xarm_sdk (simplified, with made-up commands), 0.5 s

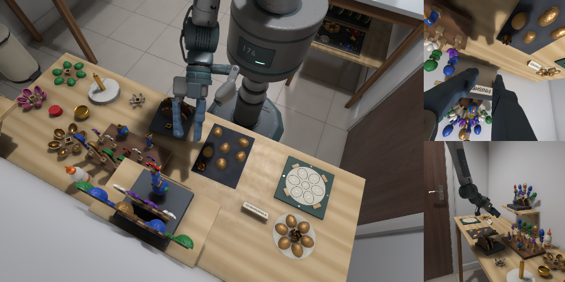R 616 16 155, 71 32 -63, -34 94 9, 32. Base. Camera 849 184 699, -40 -20 -89, -49 87 3
arm.set_servo_cartesian([615.5, 15.7, 155.0, 171.9, 50.8, -166.1])
arm.set_gripper_position(303)
base.move(0.0, 0.0, 0.0)

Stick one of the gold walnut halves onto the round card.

arm.set_servo_cartesian([615.7, 16.3, 154.9, 171.8, 50.8, -166.2])
base.move(-20.7, 91.8, 0.1)
